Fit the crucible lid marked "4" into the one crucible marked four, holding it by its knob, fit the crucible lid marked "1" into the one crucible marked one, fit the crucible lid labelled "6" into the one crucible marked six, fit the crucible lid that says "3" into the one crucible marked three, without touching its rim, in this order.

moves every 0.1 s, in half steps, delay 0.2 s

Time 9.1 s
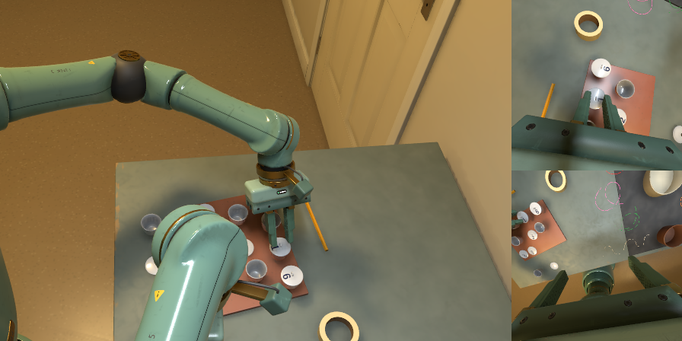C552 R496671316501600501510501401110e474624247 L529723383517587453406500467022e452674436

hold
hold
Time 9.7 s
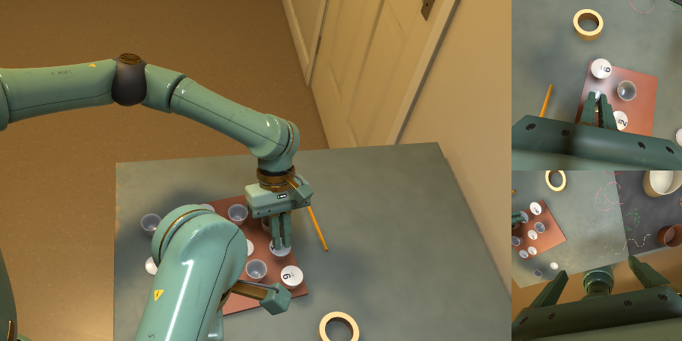C552 R496671316501600501510501401110e474624247 L529724383517587453406500467002e453675435

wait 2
L499490498
L499480503
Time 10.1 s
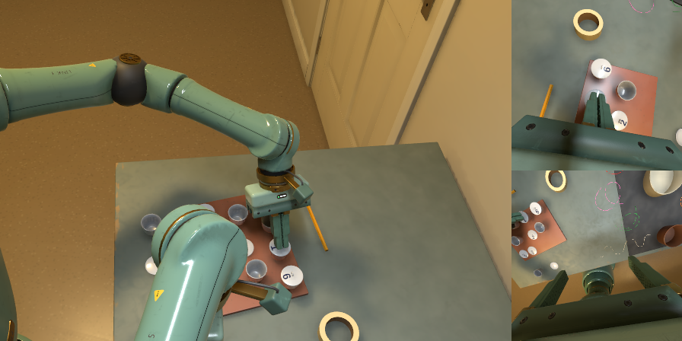C552 R496671316501600501510501401110e474624247 L529724383517587453406500467002e453674435

L494474520
L489474540
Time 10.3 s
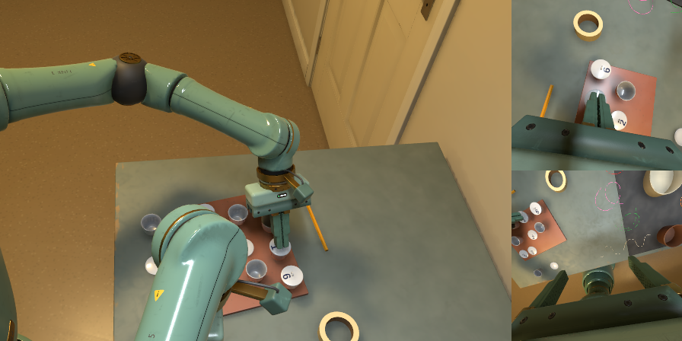C552 R496671316501600501510501401110e474624247 L529723383517587453406500467002e453674435

L483484556
L480496563
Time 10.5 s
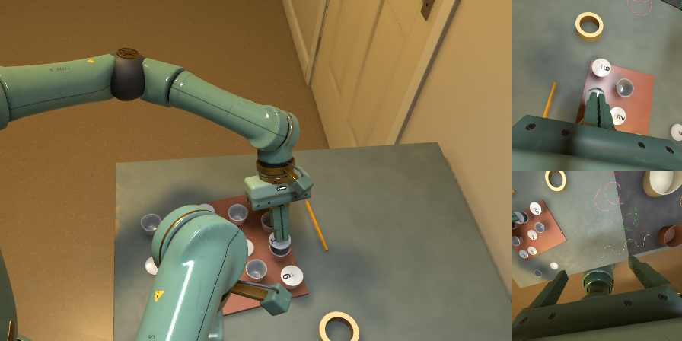C552 R496671316501600501510501401110e474624247 L528720386517587454406501466002e452673436

L485506550
L492510527
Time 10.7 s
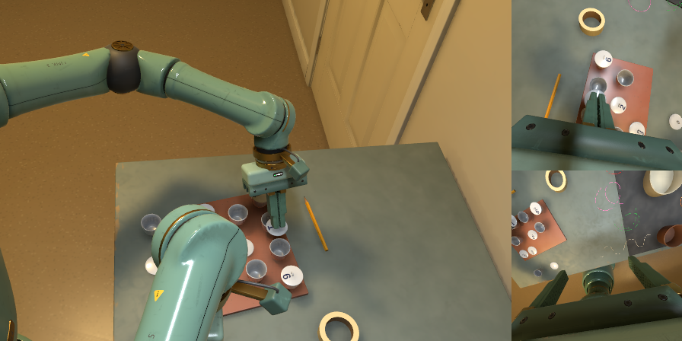C552 R496671316501600501510501401110e474624247 L526719393517587453406501467002e449672440

L497508512
hold
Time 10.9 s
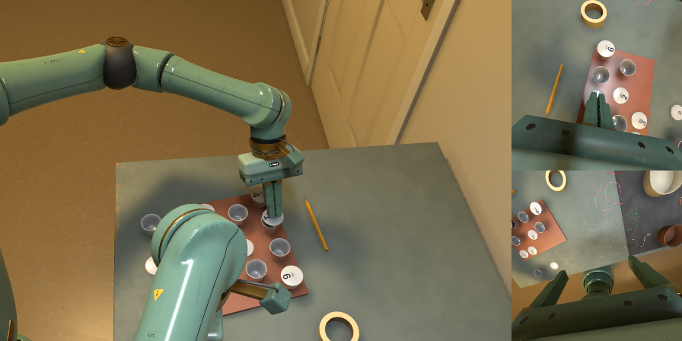C552 R496671316501600501510501401110e474624247 L525720397517587453406500467002e447672443

hold
hold
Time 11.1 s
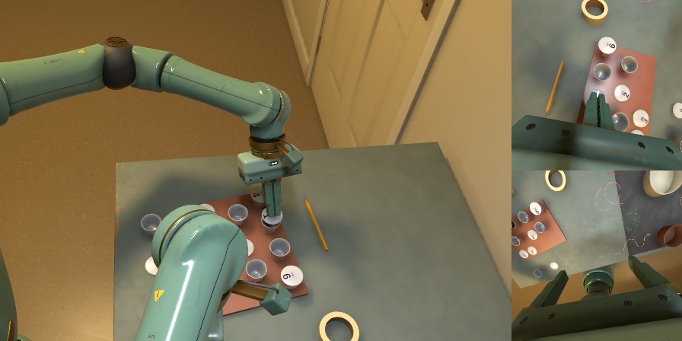C552 R496671316501600501510501401110e474624247 L525721398517587453406500467002e446673443

L499506498
L499514498
L498516501
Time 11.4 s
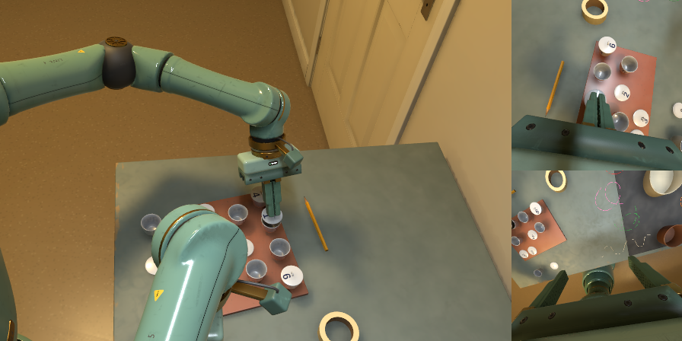C552 R496671316501600501510501401110e474624247 L525721398517587453406500467002e446673443

L498512501
L500506500
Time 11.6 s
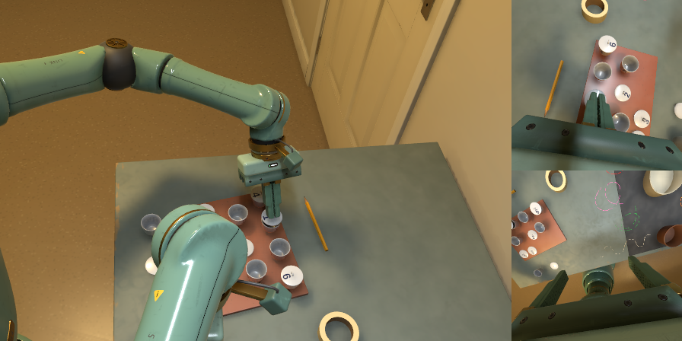C552 R496671316501600501510501401110e474624247 L525722398517587453406500467002e446673443

L499504498
hold
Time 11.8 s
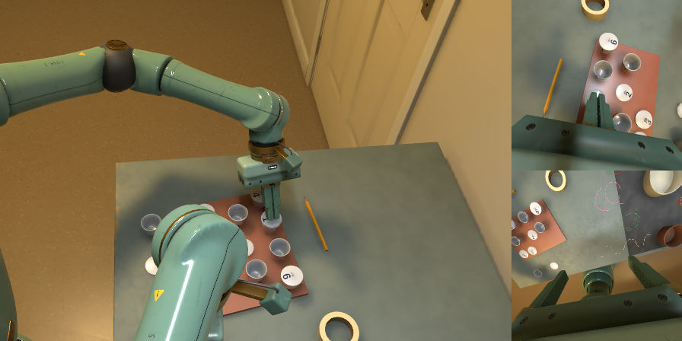C552 R496671316501600501510501401110e474624247 L525724398517587453406500467002e446674443

hold
L498500501
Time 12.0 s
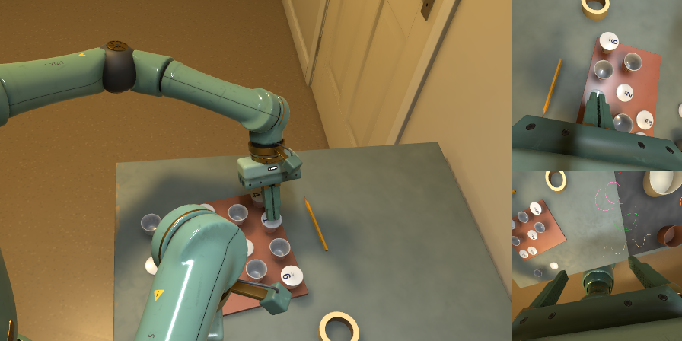C552 R496671316501600501510501401110e474624247 L525724398517587453406500467002e446674442

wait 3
L498500501500500500520
hold
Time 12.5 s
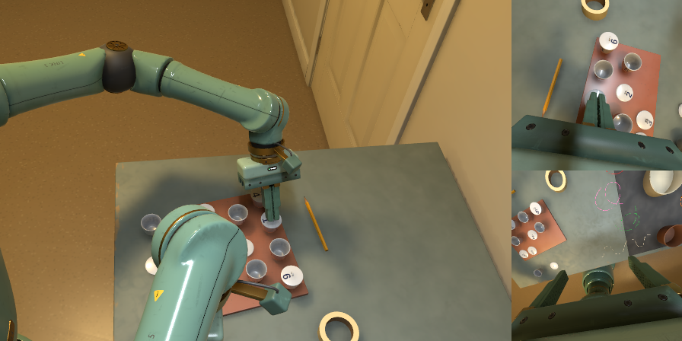C552 R496671316501600501510501401110e474624247 L525724398517587453406500467002e446674443

hold
hold
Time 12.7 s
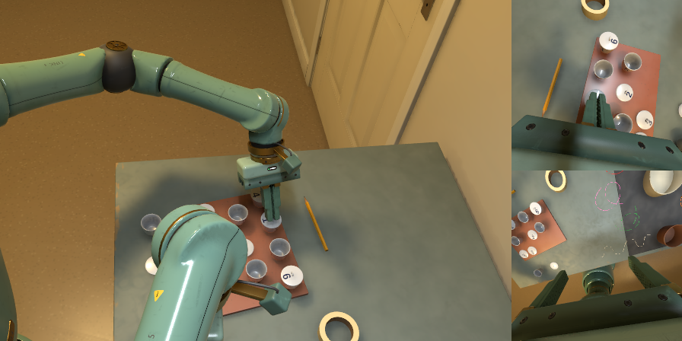C552 R496671316501600501510501401110e474624247 L525725398517587453406500467019e446674443

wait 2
L497486503
L499474503
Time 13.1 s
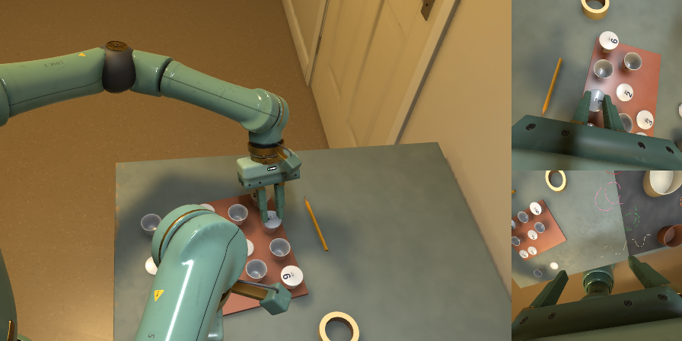C552 R496671316501600501510501401110e474624247 L525725398517587453406500467022e446675443

L507472477
L516476443500502500500
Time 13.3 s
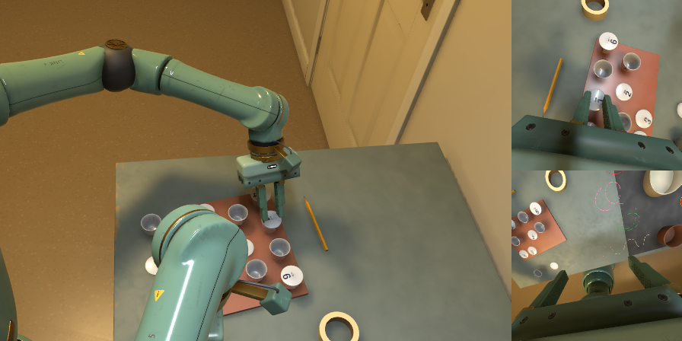C552 R496671316501600501510501401110e474624247 L525723399517587453406500467022e446674443

L524488420500504500500e541490458
L529496411
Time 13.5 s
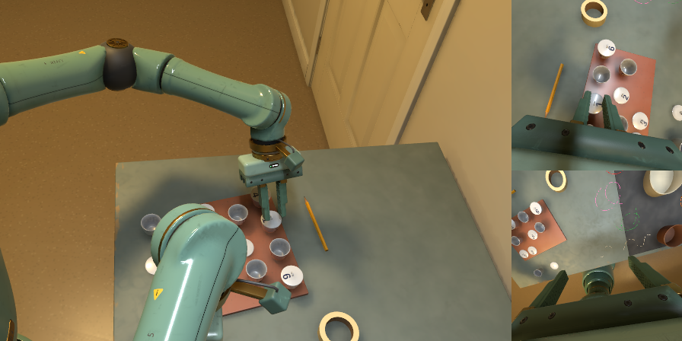C552 R496671316501600501510500401110e474624247 L526720395517587453406500467022e447673442

L525498417500502500500
L519500428
